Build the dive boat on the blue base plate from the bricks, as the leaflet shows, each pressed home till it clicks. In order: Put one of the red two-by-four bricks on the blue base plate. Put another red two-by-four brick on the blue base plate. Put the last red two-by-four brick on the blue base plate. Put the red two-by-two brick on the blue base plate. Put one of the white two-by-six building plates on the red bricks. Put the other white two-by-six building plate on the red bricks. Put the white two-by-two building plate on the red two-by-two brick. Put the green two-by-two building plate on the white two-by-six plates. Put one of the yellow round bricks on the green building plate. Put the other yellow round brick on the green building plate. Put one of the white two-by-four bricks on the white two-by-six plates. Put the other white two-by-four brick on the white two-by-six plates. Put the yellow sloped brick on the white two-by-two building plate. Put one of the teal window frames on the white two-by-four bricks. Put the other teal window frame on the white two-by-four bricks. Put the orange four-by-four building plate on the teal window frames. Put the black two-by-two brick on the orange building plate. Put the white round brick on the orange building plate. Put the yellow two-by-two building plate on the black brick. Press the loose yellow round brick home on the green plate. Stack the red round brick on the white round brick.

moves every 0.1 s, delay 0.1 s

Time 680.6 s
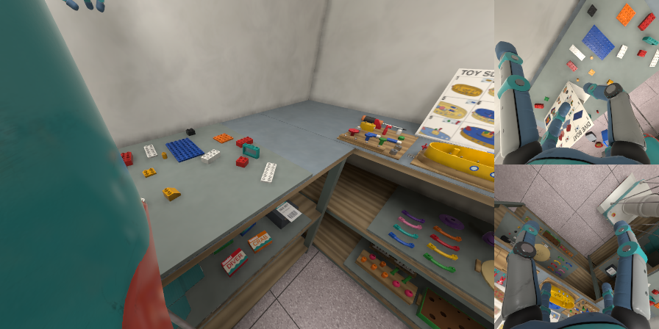C534 R631493216499600500438500579126t500427623i572500623m500572623r428500623e613458148 L408478379500600500585500553032t500523623i594500610m500477623r406500610e389438311 E552534

hold
hold
hold
hold
hold
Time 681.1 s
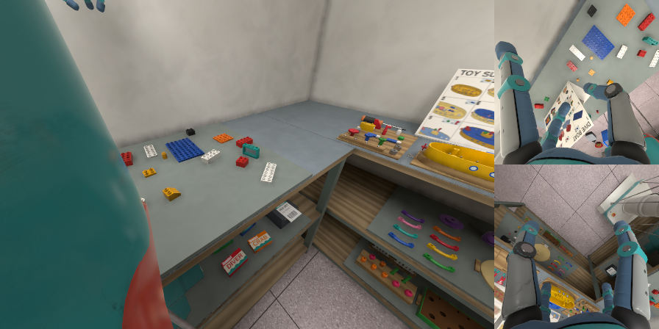C534 R631493216499600500438500579126t500427623i572500623m500572623r428500623e613458148 L409478379500600500585500553032t500523623i594500610m500477623r406500610e389438311 E552534

hold
L504503501500501500500 B500500500
L509508501500503500500
L518516504500506500500
L527523506500509500500
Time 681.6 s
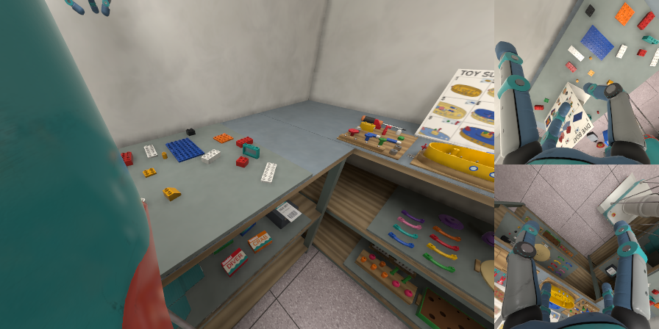C534 R631493216499600500438500578126t500427623i572500623m500572623r428500623e613458148 L411481379500600500586500551032t500523623i594500610m500477623r406500610e389438311 E552534

L535531508500512500500
L539536509500515500500
L542538509500518500500
L543538509501520500500
L543539509501521500500
